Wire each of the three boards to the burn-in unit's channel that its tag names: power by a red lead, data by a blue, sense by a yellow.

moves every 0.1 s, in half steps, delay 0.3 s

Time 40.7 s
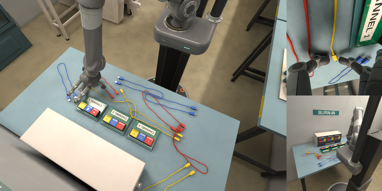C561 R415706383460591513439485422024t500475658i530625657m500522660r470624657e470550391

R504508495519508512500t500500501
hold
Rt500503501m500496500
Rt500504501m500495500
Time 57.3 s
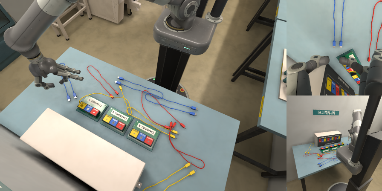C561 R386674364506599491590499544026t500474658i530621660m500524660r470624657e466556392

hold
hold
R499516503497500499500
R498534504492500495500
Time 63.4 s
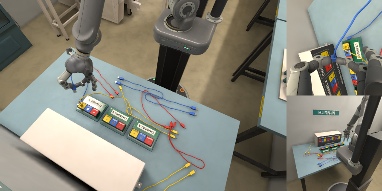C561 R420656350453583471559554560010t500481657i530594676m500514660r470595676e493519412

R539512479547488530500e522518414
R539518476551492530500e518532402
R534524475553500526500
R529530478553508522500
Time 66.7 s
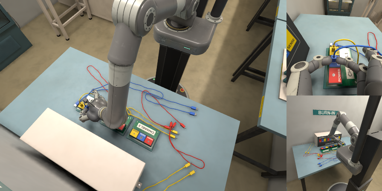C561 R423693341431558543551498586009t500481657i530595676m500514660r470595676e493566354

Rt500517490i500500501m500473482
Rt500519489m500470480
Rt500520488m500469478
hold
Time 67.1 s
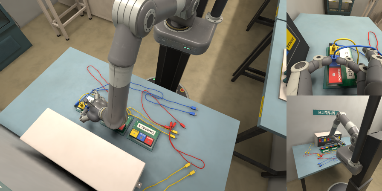C561 R423693341431558542551498586009t500482657i530595676m500514660r470595676e493566354

hold
hold
R498510501
R498516501
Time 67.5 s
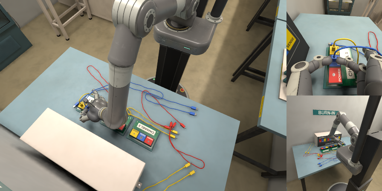C561 R423693341431558542551498586009t500482657i530595677m500514660r470595676e493566354

R498520501
R497522502
R497520502
R497518502
hold
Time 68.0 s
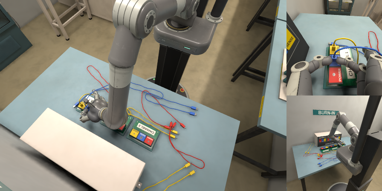C561 R423695341431558543551498586009t500482657i530595677m500515660r470595676e492568353

hold
R497520502e491514501
R497522502
R497524502
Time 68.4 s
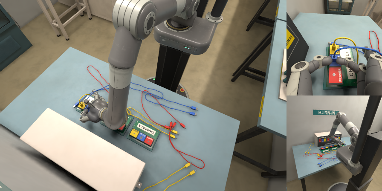C561 R423695341431558542551498586009t500482657i530595677m500515660r470595676e492568353

hold
hold
R498510501
R500500500t500519489m500469479
R500498500t500513492i500508496m500477486r500507497
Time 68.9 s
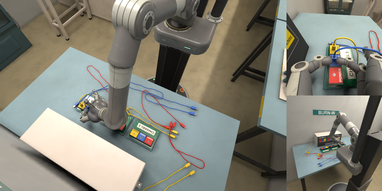C561 R423695341431558542551499586009t500482657i530595677m500515659r470595676e492568354

Rt500503497i500520488m500493495r500520489
Rt500495501i500521487m500506500r500522487
Rt500494501i500516489m500508500r500522484
Rt500494501i500514489m500508501
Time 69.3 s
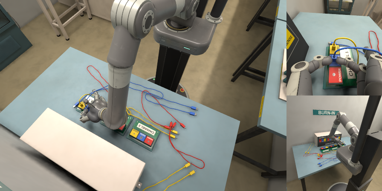C561 R423695341431559543551498586009t500482657i530602673m500514660r470602673e492568354

Ri500510492r500508493
Rt500499500m500501500
R502498499t500498500m500502500
R514490492m500501500
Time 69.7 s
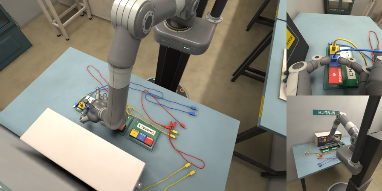C561 R423695341431558543551498586024t500476658i530623658m500523660r470624657e492568354

R528482485497500499500
R540476481490496492500
R544476480482492483500
R544476480475490478500
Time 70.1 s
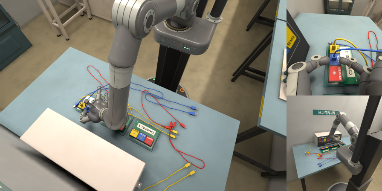C561 R427692338431560541551499586026t500475658i530624657m500524660r470624657e494565353

R548476478470488474500e478424567
R548478478472488473500
R542482481477490477500
R538486482482492483500
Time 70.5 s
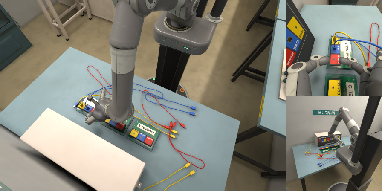C561 R437688334439575525544507589026t500475658i530624657m500524660r470624657e492550364

R532488483488494488500t500501500m500499500
R526488489489492490500t500503499i500499501m500496498r500498502
R521488496486488488500t500501500i500501500m500499500r500501500
R516486500479480485500t500502499i500499501m500497498r500499501
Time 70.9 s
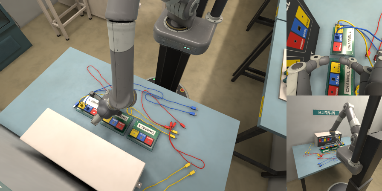C561 R446684329448585510540514591026t500475658i530624657m500524660r470624657e491541372

R516486500472472482500t500500501i500500499m500500501r500501499
R517486501469468479500e475468578
R517488501469470479500i500504496m500501501e463480586
R514490503472474482500i500505496e457492583
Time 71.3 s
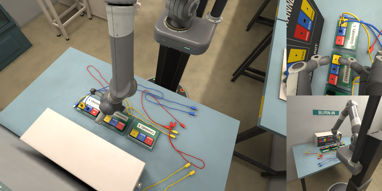C561 R451681328459590486526527593022t500476658i530621660m500521659r470624657e490534383

R513492502477476486500e449506582
R512494500478478487500e440520590
R509494499478480487500i500501499e435534601
R506492499477478488500e431544610
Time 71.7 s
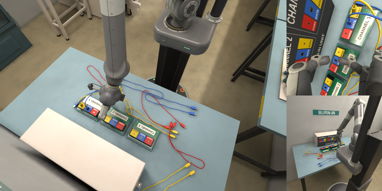C561 R454679327473590464514540591023t500476658i530624658m500522660r470625657e481531400

R504490500475478490500
R506490499472478489500
R508488498469476488500
R509482495467474488500
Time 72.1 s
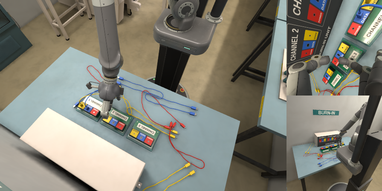C561 R457677327489583445503556583023t500476658i530625657m500522660r470625657e468539421

R512464486474482492500
R519444477
R519442474496498498500
R510450478
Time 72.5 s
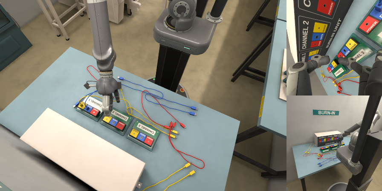C561 R459672325504572430496570572023t500476658i530625657m500522660r470625657e460554444

R498464485
R498478489
R503490493
R502496499
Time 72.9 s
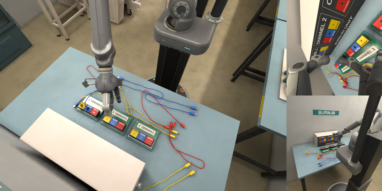C561 R462661321505571429496571571023t500476658i530625657m500522660r470625657e465545441

hold
hold
hold
R497500514504508502500
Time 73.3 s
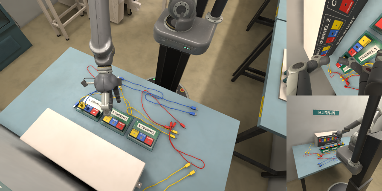C561 R462660320505571429496571570023t500476658i530625657m500522660r470625657e465544441

R494502532510518501500
R492514549518530503500
R491530562525536503500
R487542571531536500500
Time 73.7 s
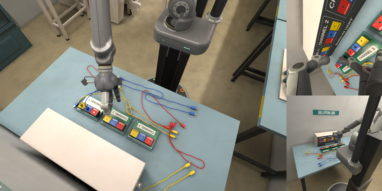C561 R461660323500573432500568573023t500476658i530625657m500522660r470625657e468540441

R482548579530536496500
R480548582527536491500
R480548582525534487500
R485538560519526489500
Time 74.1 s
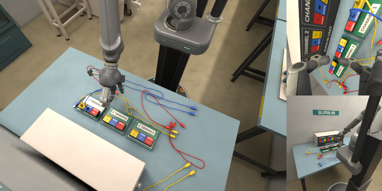C561 R458669339484585450521553582023t500476658i530625657m500522660r470625657e477529430

R491524536515518491500
R493518527514514492500
R496516524513512494500
R496518524512512493500
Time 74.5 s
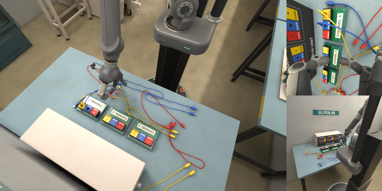C561 R455677353484592465542538582023t500476658i530625657m500522660r470625657e482525419

R493516523512512493500
R495514519509512492500
R498514515509512492500
R494514518511512491500
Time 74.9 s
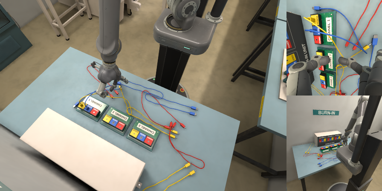C561 R453680358486596474552529581023t500476658i530625657m500522660r470625657e490523403

R494514518510512489500
R496514516510512489500e512516458
R494512518511512491500
R495516519511514487500
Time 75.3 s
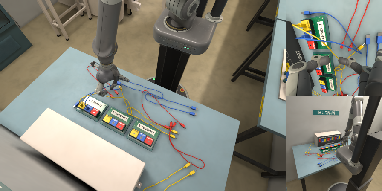C561 R452684362492598483562518576023t500476658i530625657m500522660r470625657e495525390

R494522518510522478500
R492526517510522478500
R494528513506512487500
R499522505
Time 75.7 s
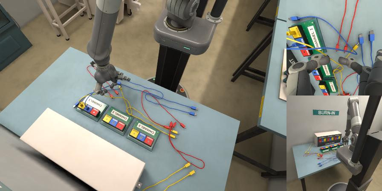C561 R452687366501599490572506569023t500476658i530625657m500522660r470625657e496531381

R503510501
hold
hold
hold
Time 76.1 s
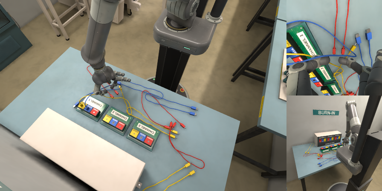C561 R451691368507599492576500565023t500476658i530625657m500522660r470625657e492535378

hold
R499510498492502491500
R501520497485502479500
R500528500476502468500
R502530499469502460500
R500532500467502457500
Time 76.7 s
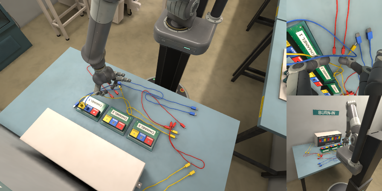C561 R452693367511599488576499565023t500476658i530625657m500522660r470625657e487538381

R500534500468500459500
R500538500477500470500
R502540499488502484500
R503532498494502494500
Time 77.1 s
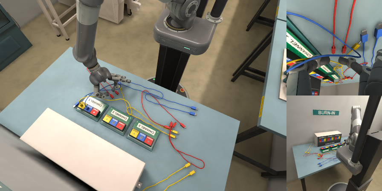C561 R452699367538587468575490565023t500476658i530625657m500522660r470625657e467553394

R502522499t500505499m500496500
R498512501m500496501
hold
R501510502t500504500m500497502
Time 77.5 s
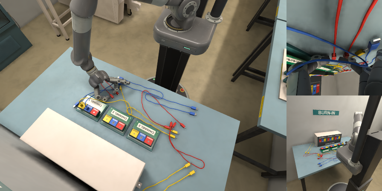C561 R453706366548579461574488566022t500476658i530625657m500521659r470625657e461562396

Rm500497501
Rt500503501m500497502
Rt500499500m500501501
Rt500501499i500497502m500498500r500497503
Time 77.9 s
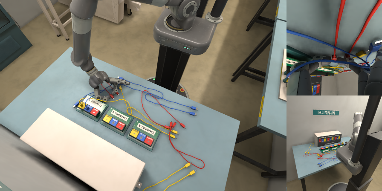C561 R452707366548579461574487566010t500481658i530625657m500515658r470625657e461562396

Rt500502499i500493506m500496499r500493506
Ri500493506r500493506
Ri500492506r500492506
R503502501i500492506r500492506
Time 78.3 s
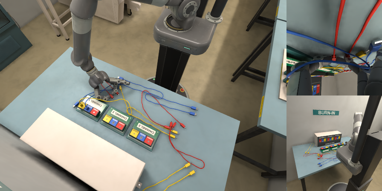C561 R452707366548579461574487566009t500482657i530622659m500514658r470623659e461562396

R503494501t500503499i500492506r500492506
R500488500i500492506r500492505
R500484500i500492505r500492505
R500484500i500493505r500493504
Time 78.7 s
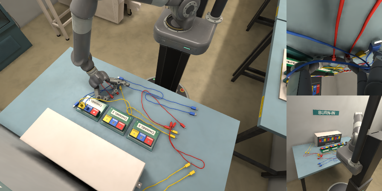C561 R453706366548579461574487566008t500482658i530617663m500513659r470614665e461562396

R500488500t500502499i500496503m500498499
R500494500i500498501r500501500
Ri500502498r500503498
Ri500503497r500504497
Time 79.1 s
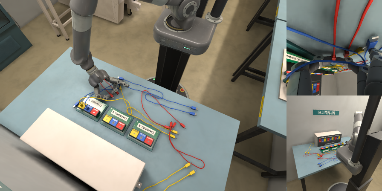C561 R453703366547579461575488565008t500482658i530608670m500514659r470605671e462559397

hold
R500496500t500503499m500496499r500503498
R500484500t500505498i500498502m500494497r500499501
R500470500i500494504m500492496r500494504
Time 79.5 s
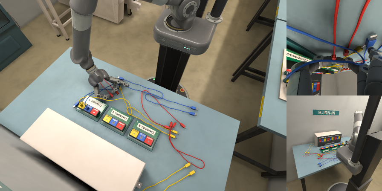C561 R453703366547579461575488565009t500482658i530609669m500514659r470607669e462559397

R507454496499502510500t500506497i500492505r500492505
R513446490502504522500i500492505r500492505e546420507
R518454484504504537500i500493504r500493504e566408497
R522468479509500549500t500506497i500494503m500491496r500494503e578412485
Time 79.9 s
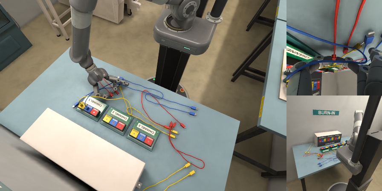C561 R453697366544580460575490565007t500483658i530605671m500513659r470604671e465552397

R526478477515490552500
R528484476520482551500t500508496m500488494
R525488475519480547500t500509495i500498501m500486493r500498501
R519490474519480540500t500510494i500498501m500485492
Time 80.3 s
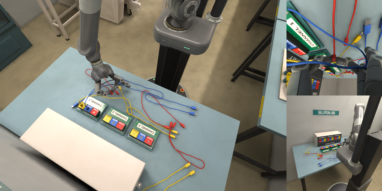C561 R457689362516593466574512566007t500483658i530597675m500513659r470597675e481533395

R516494476520478537500t500512493m500482490
R514494473520476537500r500499500e509494504
R507492473521476539500e518500480
R499492463523478542500i500499500e530508449
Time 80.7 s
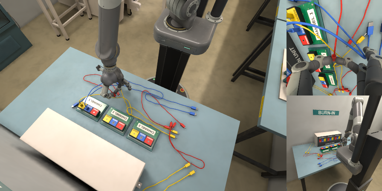C561 R460687357492597478559522578006t500483658i530596676m500513659r470596676e491526393

R494492455527478544500e540516427
R484494454528484546500
R472494454530490545500
R467496454532500544500
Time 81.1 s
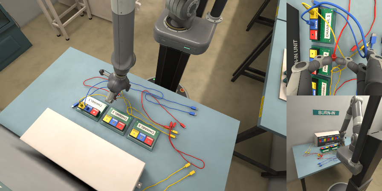C561 R460685351466593491536522591006t500483658i530595676m500512659r470595676e497527384

R468500456532510541500
R471504464532522537500
R472508470528534530500
R474514476520538521500
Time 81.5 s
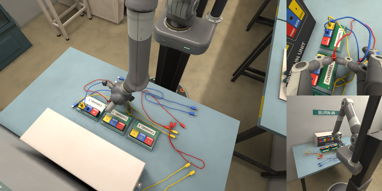C561 R454683342438578509526510596006t500483658i530594676m500512659r470595676e508538363

R475520482513536513500
R476522491507524507500t500511494m500485491r500499500
R479522496504510502500t500507496i500499501m500490495r500498501
R488514500501502502500t500506497m500492496r500499501
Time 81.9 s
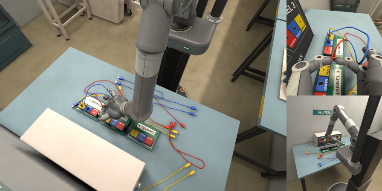C561 R447685336431560541551498586006t500483658i530594676m500512659r470595676e510556349

R496506500i500499500
Rr500501500
Ri500501499
hold
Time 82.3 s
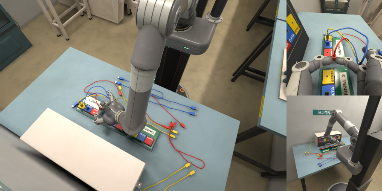C561 R444689336433558546555498584006t500483658i530594677m500513660r470594677e509561347

hold
R488500500500498500500t500507496i500501500m500490495r500501499
R474502499t500510495i500501500m500486493
R463504501500498500500m500485492
R462504502500496500500t500510494
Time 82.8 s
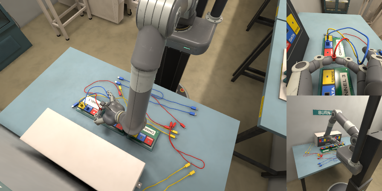C561 R444689336432558545554498584007t500483658i530594676m500513660r470594677e508561347

R464506503501496502500t500510494i500499500
R471510502
R483514499498498501500
R493514500
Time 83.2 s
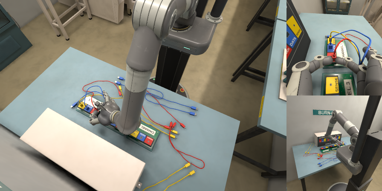C561 R435690336431558544552498585006t500483658i530595676m500513660r470595676e505563348

R498512501
R500512500
R500512500
R500514500t500511494m500483491r500499500
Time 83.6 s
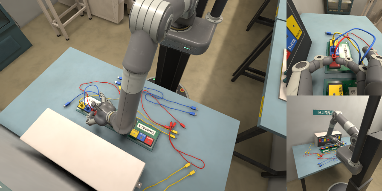C561 R433692336430558543552498586006t500483658i530594676m500513660r470595676e504566347

Rt500513493m500480489
Rt500515491m500478486
Rt500517490m500475484
Rt500518488m500472481
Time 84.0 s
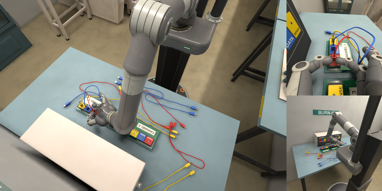C561 R433694336430557543552499586006t500484658i530594676m500513659r470594676e504567346

R498508501t500520487m500470479
R498512501
R498518501
R497520502
R497516502
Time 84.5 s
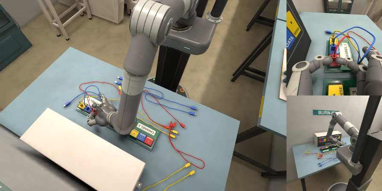C561 R433694336430557543552499586006t500484658i530594676m500513659r470594676e504568346

R497518502
R497520502
R497522502
hold
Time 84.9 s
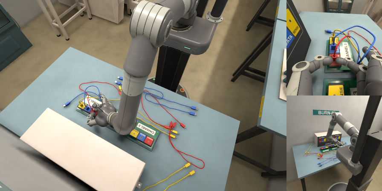C561 R433695336430557543552499586006t500484658i530594676m500513659r470594676e504569346

hold
R497522502
R497524502
hold
R498524504
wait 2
R498510501
R500500500r500501500
